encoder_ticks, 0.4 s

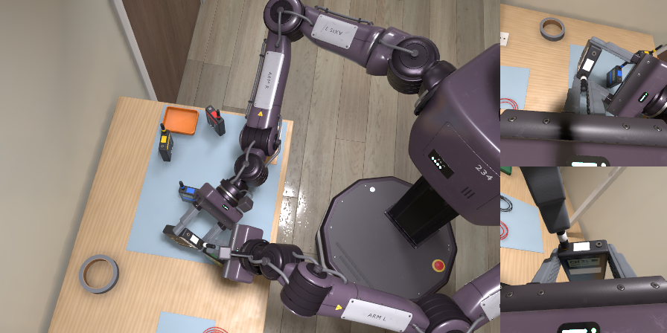R joints 74 70 -102 110 17 -30 -147, 648 -249 224, 96 18 -23, 29 -63 72, 65. L joints 68 -1 -50 65 -63 -30 82, 617 -192 257, 37 -62 -69, -74 -65 18, 9. Torso joints 721. Camera 686 40 1302, -22 -30 -93, -81 58 0
2887,2840,891,3301,2236,1711,379,65,2824,2031,1474,2790,1327,1707,2979,9,721

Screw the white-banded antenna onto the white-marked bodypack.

2887,2841,891,3302,2238,1712,377,55,2827,2033,1470,2790,1329,1711,2968,6,721
